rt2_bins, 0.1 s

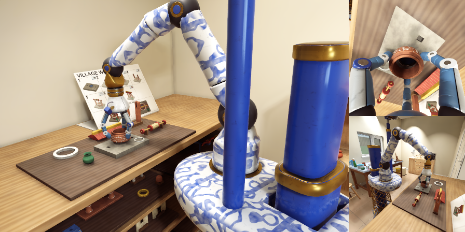R 469 186 928, -1 0 -100, 97 25 -1, 69, tips 0 -43 147, 35 20 146, -38 23 146. Base. Camera -414 589 1287, 76 -58 -30, -61 -79 -3

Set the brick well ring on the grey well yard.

0 128 129 125 129 129 128 158 128 128 128 128 128 128 128 128 128 128 128 128
